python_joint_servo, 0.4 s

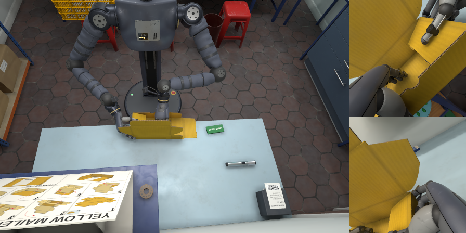R joints 14 40 -40 107 22 -27 99, 540 -95 51, 25 87 -43, 94 -33 -11, 52, tips 27 1 124, 15 92 125, 6 44 73, -10 40 64, -22 39 58. L joints 49 30 -80 114 15 -80 69, 475 38 13, 7 4 -100, -97 22 -6, 96, tips 15 16 121, 21 -106 124, 4 -107 125, -13 -107 122, -28 -104 102. Torso joints 689. Base. Camera 984 15 1071, -45 9 -89, 9 99 6
right.servo_j([0.252, 0.706, -0.697, 1.874, 0.389, -0.464, 1.723])
right.gripper.move(0.052)
right.move_thumb(0.027, 0.001, 0.124)
right.move_index(0.015, 0.092, 0.125)
right.move_middle(0.006, 0.044, 0.073)
right.move_ring(-0.010, 0.040, 0.064)
right.move_little(-0.022, 0.039, 0.058)
left.servo_j([0.852, 0.516, -1.401, 1.982, 0.253, -1.400, 1.201])
left.gripper.move(0.096)
left.move_thumb(0.015, 0.016, 0.121)
left.move_index(0.021, -0.106, 0.124)
left.move_middle(0.004, -0.107, 0.125)
left.move_ring(-0.013, -0.107, 0.122)
left.move_little(-0.028, -0.104, 0.102)
torso.move(0.689)
base.move(0.000, 0.000, 0.000)

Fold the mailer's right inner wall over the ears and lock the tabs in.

right.servo_j([0.280, 0.616, -0.656, 1.908, 0.317, -0.771, 1.785])
right.gripper.move(0.056)
right.move_thumb(0.017, -0.002, 0.125)
right.move_index(0.015, 0.095, 0.126)
right.move_ring(-0.010, 0.040, 0.065)
right.move_little(-0.021, 0.039, 0.059)
left.servo_j([0.851, 0.511, -1.402, 1.951, 0.309, -1.395, 1.180])
left.gripper.move(0.092)
left.move_middle(0.005, -0.092, 0.128)
torso.move(0.688)
